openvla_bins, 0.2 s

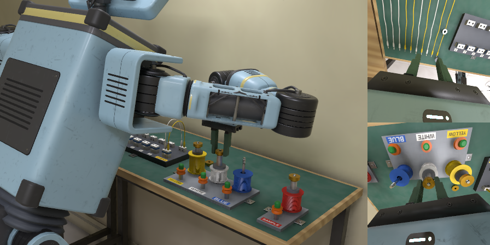R 109 84 1385, -3 95 30, -83 -20 52, 29. L -334 -94 1724, -4 95 30, 73 23 -64, 39. Base. Camera 605, 3 -95 -30

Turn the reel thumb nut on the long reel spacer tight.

128 128 128 127 143 133 0 128 128 128 128 128 128 91 128 128 128
